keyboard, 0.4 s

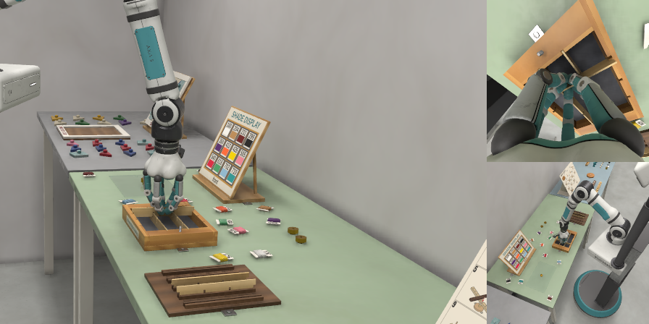R -176 486 1633, -3 100 9, 34 9 -93, 12, tips 0 -12 145, 7 -1 149, 8 13 146, -8 13 147, -9 -2 147. Base. Camera 1394, 1 21 98, 100 -6 0

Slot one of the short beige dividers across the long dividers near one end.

> a1 f3 w4 x12
